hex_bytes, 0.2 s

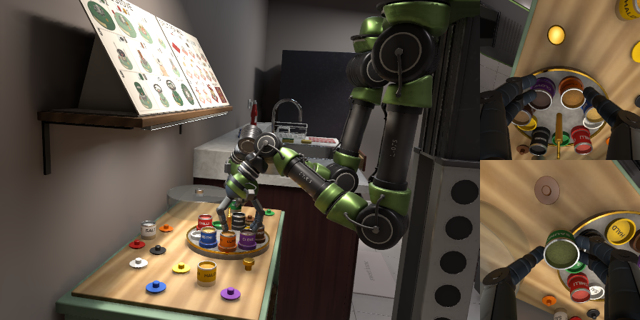R 2 371 1258, 0 100 0, 56 0 -83, 39, tips 0 -28 145, 12 28 146, -12 28 147. L 20 369 994, 0 100 1, -98 1 -20, 64, tips 0 41 145, 12 -40 147, -12 -40 146. Base. Camera 477, 1 18 98, 100 -5 0

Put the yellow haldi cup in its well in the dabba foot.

6CE8367EB7F07FC83ACF58008008008008008008008008009AE9738218018077D07CE800800800800800800800800800800800800
